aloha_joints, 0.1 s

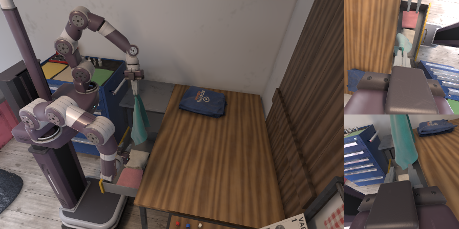R joints 9 68 27 95 -97 -75 -9, 350 -21 958, 0 97 -24, 100 0 -1, 35. L joints 13 -18 44 106 26 48 -123, 357 182 1185, 12 -31 -94, -99 1 -13, 3. Torso joints 848. Base. Camera 721 -781 1865, -12 76 -64, 98 19 3
[0.231, -0.318, 0.764, 1.855, 0.458, 0.839, -2.142, 0.03, 0.165, 1.180, 0.469, 1.658, -1.691, -1.307, -0.163, 0.37, 0.848, 0.000, 0.000, 0.000]

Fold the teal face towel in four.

[0.233, -0.316, 0.764, 1.854, 0.457, 0.840, -2.146, 0.02, 0.163, 1.180, 0.469, 1.659, -1.689, -1.307, -0.163, 0.37, 0.848, 0.001, -0.050, 0.000]
